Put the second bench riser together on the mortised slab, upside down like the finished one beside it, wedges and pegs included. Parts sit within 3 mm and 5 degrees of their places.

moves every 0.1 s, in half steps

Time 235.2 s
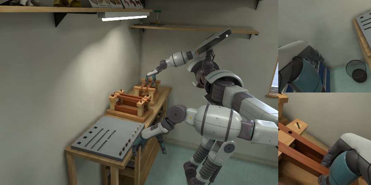C522 R536688783498600500405498530016t521539653i529575654m506576654e665590755 L518665464500600500600500502119t522514652i530370654m506370654e650611420

R501508502
R498510501t502517495i500489496m500494498
R498506501t501506499i500496499m500498500
R500502500t500499500i500501500m500501500
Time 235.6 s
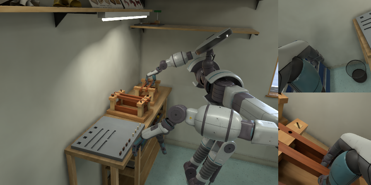C522 R536689784497600498405498530017t521539653i530576654m506576654e665591755 L518665464500600500600500502119t522514652i530370654m506370654e649611420

hold
Rt500499500i500501500m500502500
Rm500502500
R498502501t500497500i500503500m500505500
hold
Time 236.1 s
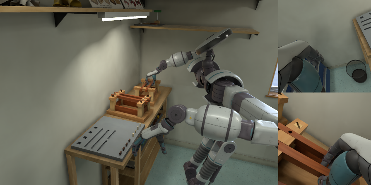C522 R536689784497600498405498531021t521536653i530579655m506577654e665591755 L518665464500600500600500502119t522514652i530370654m506370654e649611420

Rt500498500m500506500
Rm500505500
Rm500505500
hold
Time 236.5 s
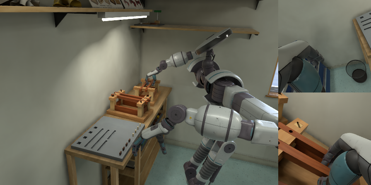C522 R537689784497600498405498531026t520534653i530581655m506580653e665591755 L518665464500600500600500502119t522514652i530370654m506370654e649611420

R496484497
R497454493i500499500
R489440468500498500500
R481454432i500501500m500500501e511492495
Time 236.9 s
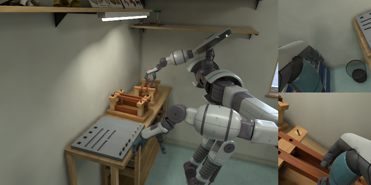C522 R535681779497600498405498530027t520534653i530580655m506584654e667589754 L517665464500600500600500502119t522514652i530370654m506370654e650611420

R472474400t501500500m500499501e500498500
R469484389500500500500e493502503
R469488389i500501500m500499500e486506507
R469490389t500499500e480512510
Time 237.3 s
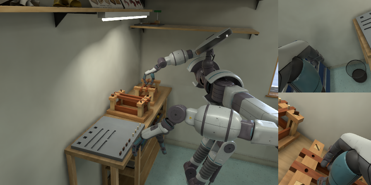C522 R529677757497600499405498530028t521534653i530582655m506583655e666589754 L517665464500600500600500502119t522514652i530370654m506370654e649611420

R467490389e473516513
R469490389e465520515
R469488389e459524517
R467488389e450528520
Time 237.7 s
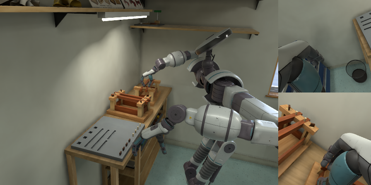C522 R523674734497600499405497530029t521533653i530582655m506583655e659593757 L518665464500600500600500502119t522514652i530370654m506370654e649611420

R467488389
R467490389
R475492412
R486496453
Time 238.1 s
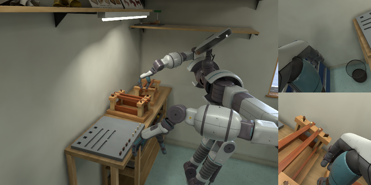C522 R517673716497600499405497530029t521533653i530582655m506583655e646599761 L517665464500600500600500502119t522514652i530370654m506370654e650611420

hold
hold
hold
hold
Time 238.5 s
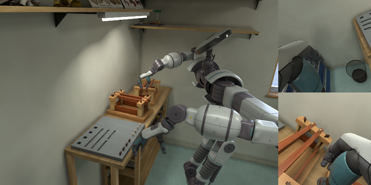C522 R517672714497600499405498530029t521533653i530582655m506583655e644599761 L518665464500600500600500502119t522514652i530370654m506370654e649611420

hold
Rt500495502i499507502m500495497
Rt500481503i497523503m501481483
Rt500465501i494533501m502472460
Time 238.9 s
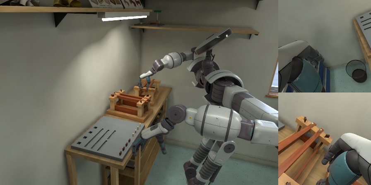C522 R517672714497600499405498530041t521522656i528598658m507569643e644599761 L517665464500600500600500502119t522514652i530370654m506370654e649611420

Rt501463498i493537496m502480453
Rt501471496i495525495m501493464
Rm501499482
Rm500498492
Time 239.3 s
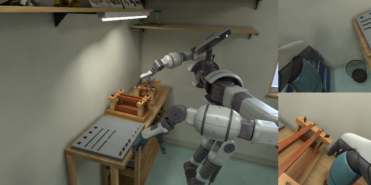C522 R517672714497600499405498530083t522488652i522628653m508555600e645599761 L518665464500600500600500502119t522514652i530370654m506370654e650611420

Rm500499493
Ri500501500
Rm500501497
hold
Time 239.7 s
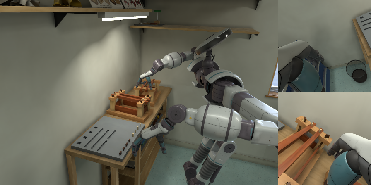C522 R517672714497600499405498530085t522486652i522630653m508554593e645599761 L518665464500600500600500502119t522514652i530370654m506370654e649611420

Re503516501
Re505526502
Re505526502
Re503522501
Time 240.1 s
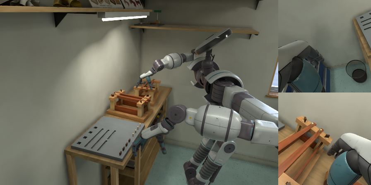C522 R517672714497600498405498530085t522486652i522630653m508554593e645603761 L518665464500600500600500502119t522514652i530370654m506370654e650611420

Re501522502
Re503522501
Re503522501
Re503524501
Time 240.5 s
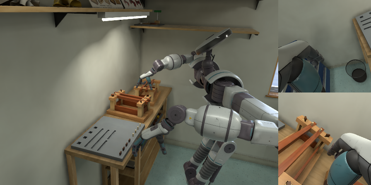C522 R517673714497600498405498530085t522486652i522630653m508554593e645608761 L518665464500600500600500502119t522514652i530370654m506370654e649611420

Re503520501
Re503520501
R500500500e502524499
Re502524499
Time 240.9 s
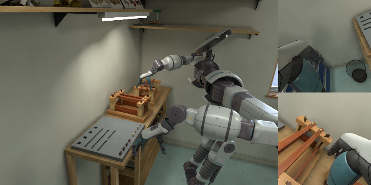C522 R517673714497600498405498530085t522486652i522630653m508554593e646612761 L518665464500600500600500502119t522514652i530370654m506370654e649611420

hold
hold
hold
R497500493
R478500459500490500500t500503501i500496501
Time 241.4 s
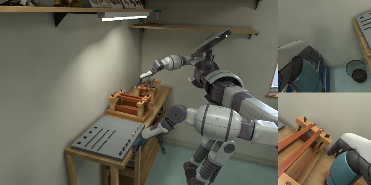C522 R517672714497600498405498530085t522486652i522630653m508554593e646614761 L518665464500600500600500502119t522514652i530370654m506370654e650611420

R458500422500478500500t500507501i500493502
R445502400500472500500t500510501i500491501
R443502396502472499500t500511501i500490501
R446500397500474500500t500510500i500490500
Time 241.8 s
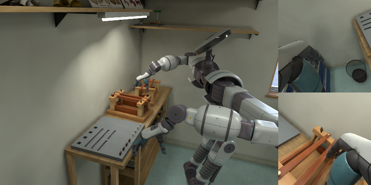C522 R509673698497600498401498516072t522495653i522620655m508554593e627613763 L518665464500600500600500502119t522514652i530370654m506370654e649611420

R449500398500478500500t500510500i500490500
R453500398500484500500t500511500i500490500
R452500396500490500500t500511500i500490500e376490482
R453500394t500511500i500489500
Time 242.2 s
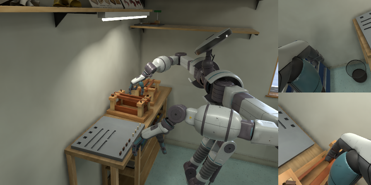C522 R497673675498600499400498501050t522510654i522606655m508554593e602612761 L518665464500600500600500502119t522514652i530370654m506370654e649611420

R455498393500500500500t500510500i500489500
R461502392499502498500t499509500i500489500
R465500390500504500500t499509500i500489500e371494449
R473500389500504500500t500509500i501489500e377492444
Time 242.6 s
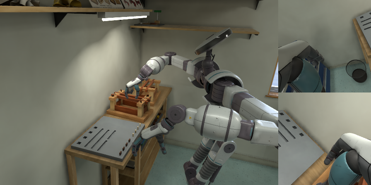C522 R489673653499600499400499502031t521521654i522592655m508554593e576610752 L517665464500600500600500502119t522514652i530370654m506370654e649611420

R479498388t500509500i501489500e384492438
R487498386500502500500t500510500i501490500e387496430
R494500385500504500500t500511500i500495500e390498424
R498502385500504500500t500502499i500497499e396500417
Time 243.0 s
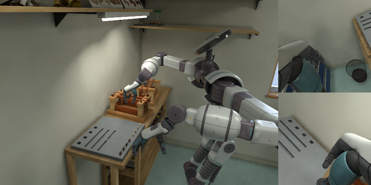C522 R486673630499600499400499505014t521533654i523580655m508554593e552609738 L518665464501600500600499502119t522514652i530370654m506370654e649611420

R500508389501506502500t501511497i502487497m500500498e400502413
R503526396502508499500t500501500i500498500m500500501e407512407
R503536405502512499500t500503500i500499500m500500501e416520407
R501546415500514500500t501513497i502490497m500500498e427526409
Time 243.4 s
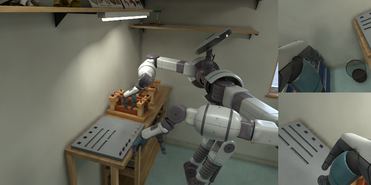C522 R486676608499600500401499511007t522538653i524575654m508554593e533611719 L517665464500600500600500502119t522514652i530370654m506370654e649611420

R504560425500516500500t500500501i500503501m500501500e435536411
R505562431500518500500m500500501e443542414
R506562433500518500500t499492502e451544412
R506564433500518500500e458548412
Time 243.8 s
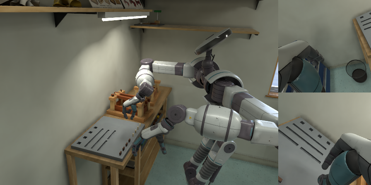C522 R487689593500600500403500523007t521539653i524577655m508554593e520619701 L517665464500600500600500502119t522514652i530370654m506370654e649611420

R506566433500518500500t500499500e462550412
R506568433500518500500e466552412
R504566434500520500500e473552411
R504562434500520500500e479552410
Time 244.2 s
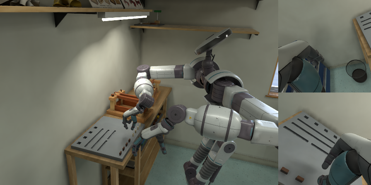C522 R488702579500600500407500536008t521538653i524578655m508554593e514630683 L517665464500600500600500502119t522514652i530370654m506370654e649611420

R505560437500516500500e484550417
R505540460501510502500
hold
R498498501
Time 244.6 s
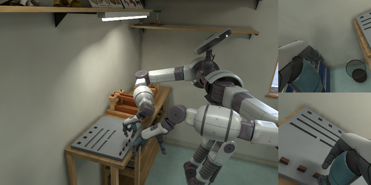C522 R488711571499600501410499544008t521538653i524578655m508554593e511637671 L517665464500600500600500502119t522514652i530370654m506370654e649611420

hold
R501506502t500503500i500498500
R500528500t500506500i500495500
R498550501i500495500
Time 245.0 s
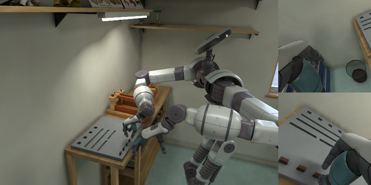C522 R488713571499600500410499543005t521540653i524576655m508554593e512638671 L518665464500600500600500502119t522514652i530370654m506370654e650611420

R498542501t500505500i500495500
R500518500498500501500t500505500i501495500
R500502500t500505500i501494500
Rt500500499
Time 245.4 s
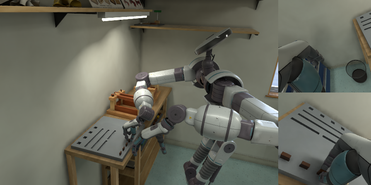C522 R488718571499600500410499543000t521545654i524571656m508554593e513641671 L517665464500600500600500502119t522514652i530370654m506370654e649611420

Rt500503498i500496498m500500499
Rt501507497i501493497m500500496
Rt501511497i501492497
Rm500500496
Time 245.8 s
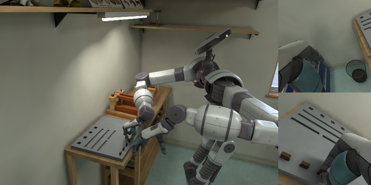C522 R488718571499600500410499543000t521546653i524569655m508554591e513641671 L518665464500600500600500502119t522514652i530370654m506370654e649611420

Rm500500496
R500496500m500500496
R500486500m500500496e496486502
R500472500e496478502
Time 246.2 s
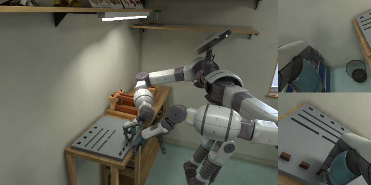C522 R488717571499600500410499543000t521547653i524570655m508555585e512640671 L518665464500600500600500502119t522514652i530370654m506370654e649611420

R500464500t502508498m500500496e496478502
R500466500e497482504
R501480502m500500496
hold
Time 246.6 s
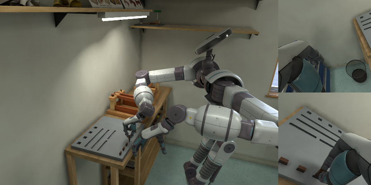C522 R488711571499600500410499543000t521547653i524570655m508555581e512637672 L518665464500600500600500502119t522514652i530370654m506370654e649611420

R500500500m500501497
hold
hold
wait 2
R502500499
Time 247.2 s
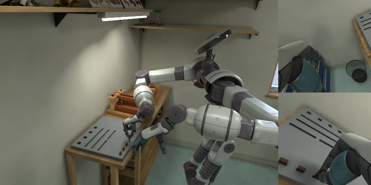C522 R488711571499600500410499543000t521547653i524570655m508556578e512637672 L518665464500600500600500502119t522514652i530370654m506370654e649611420

hold
hold
hold
R501476539500496500500
R502454579500492500500e518462589
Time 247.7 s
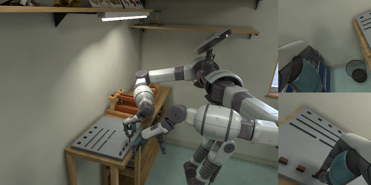C522 R489710573499600500410499543000t521547653i524570655m508556578e512636674 L518665464500600500600500502119t522514652i530370654m506370654e650611420

R503438603500492500500e529448612
R506442604500492500500e536450611
R505442602500490500500e545450612
R505444598500490500500e551454611
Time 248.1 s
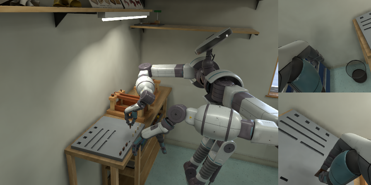C522 R490698594499600500407499537000t521547653i524570655m508556578e519626698 L518665464500600500600500502119t522514652i530370654m506370654e650611420

R503440598500492500500e559452605
R505442598500492500500e568456605
R504442600500490500500e576458603
R505444602500490500500e585462599
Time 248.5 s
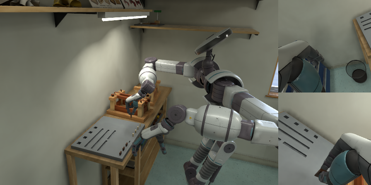C522 R490685614498600499405498530000t521547653i524570655m508556578e533616720 L517665464500600500600500502119t522514652i530370654m506370654e650611420

R505446602500490500500e592466595
R505446602501492502500e600468592
R506460606500490500500e611480588
R506468610500490500500e620488584
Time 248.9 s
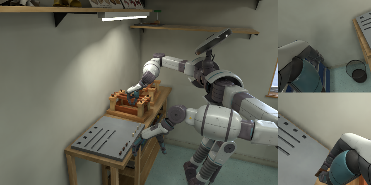C522 R492675635498600499403498524000t522547653i524570655m508556578e554610740 L518665464500600500600500502119t522514652i530370654m506370654e650611420

R506480615500490500500e627494579
R509492616500490500500e629502569
R509496616500490500500e631504561
R509498616498490501500e633506551
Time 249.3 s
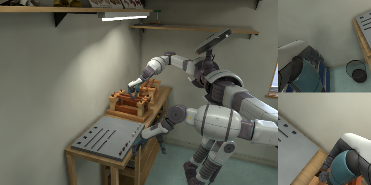C522 R493672659498600499401498516000t522547653i524570655m508556578e580610754 L518665464500600500600500502119t522514652i530370654m506370654e650611420

R509502616498490501500e632508543
R509500616500488500500e621510531
R509498616500488500500e615506522
R509500616498490501500e610504516
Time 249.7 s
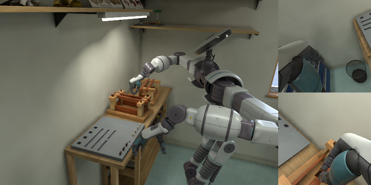C522 R495672682498600498400498508000t522547653i524570655m508556578e606612762 L518665464500600500600500502119t522514652i530370654m506370654e650611420

R511502615499490503500e603506511
R517502614501490502500e596506505
R521498612500490500500e593506504
R525498612500490500500e589504500
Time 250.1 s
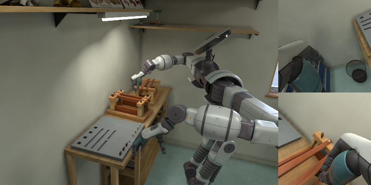C522 R497673703497600498400497501000t522547653i524570655m508556578e626613763 L517665464500600500600500502119t522514652i530370654m506370654e650611420

R530502612500490500500e585508497
R531500611501490502500e574506493
R531500611501490502500e567506492
R531500611500490500500e554504492
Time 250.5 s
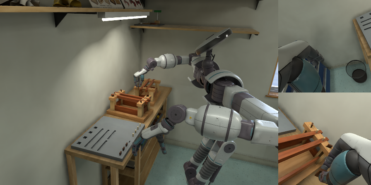C522 R504672729497600497400496493000t522547653i524570655m508556578e642614762 L518665464500600500600500502119t522514652i530370654m506370654e650611420

R533502611500488500500e549504492
R531502610500488500500e539508493
R530502612500490500500
R527502611500490500500
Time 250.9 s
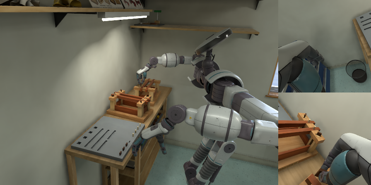C522 R510673749497600497401496486000t522547653i524570655m508556578e650615761 L518665464500600500600500502119t522514652i530370654m506370654e649611420

R525498612501490502500
R522500611500490500500e502512499
R519500613500490500500
R516502612500490500500
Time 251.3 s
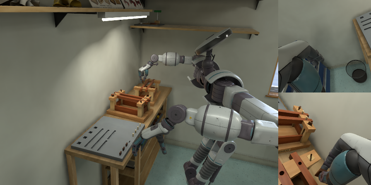C522 R515673775496600495403495478000t522547653i524570655m508556578e651617760 L518665464500600500600500502119t522514652i530370654m506370654e650611420

R514504613502490499500
R514502613502490499500
R514500613503490501500
R514500613503490501500e446500508
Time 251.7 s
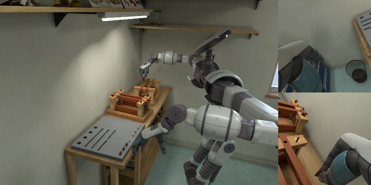C522 R518673795496600495404495471000t522547653i524570655m508556578e643616762 L518665464500600500600500502119t522514652i530370654m506370654e650611420

R514502613502490499500
R513504609500490500500i502491497
R510510595500492500500
R510522571502494499500
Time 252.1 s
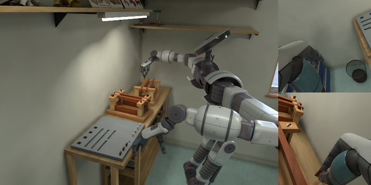C522 R521674820495600494407493464000t522547653i525570655m508556578e628615763 L518665464500600500600500502119t522514652i530370654m506370654e650612420

R505520538504496498500
R502512513
hold
hold
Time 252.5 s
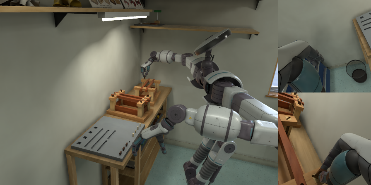C522 R521677825495600494408494462000t522547653i525570655m508556578e623615763 L517665464500600500600500502119t522514652i530370654m506370654e650612420

hold
hold
hold
hold
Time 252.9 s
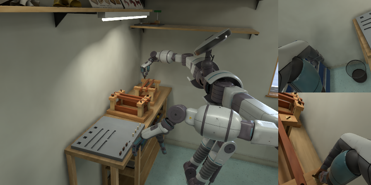C522 R521677825496600495408494462000t522547653i525570655m508556578e623615763 L517665464500600500600500502119t522514652i530370654m506370654e650612420

R501504502499500498500
R499510503499498498500
R498514501t503507498
R498512501
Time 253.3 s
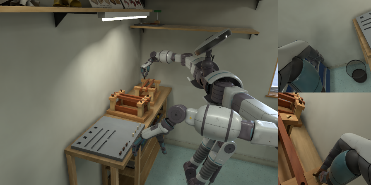C522 R521679825497600495408495461000t522547653i525570655m508556578e622614763 L518665464500600500600500502119t522514652i530370654m506370654e650612420

R500506500
hold
hold
R500500500
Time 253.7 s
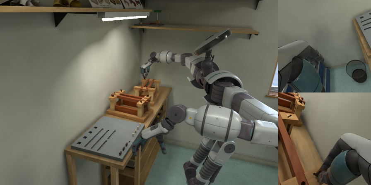C522 R521679825497600495408495461000t523546653i525569655m508556578e622615763 L518665464500600500600500502119t522514652i530370654m506370654e650612420

R500502500
R500508500
R500516500t501506498i500493497
R501518502t500502499i500498499
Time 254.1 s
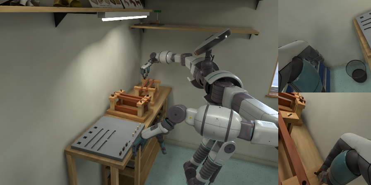C522 R521681825497600494408495461000t522546653i525569655m508556578e621615763 L518665464500600500600500502119t522514652i530370654m506370654e650612420

R501516502t500499500i500501500
R500510500
Ri500501500
Rt500499500i500501500
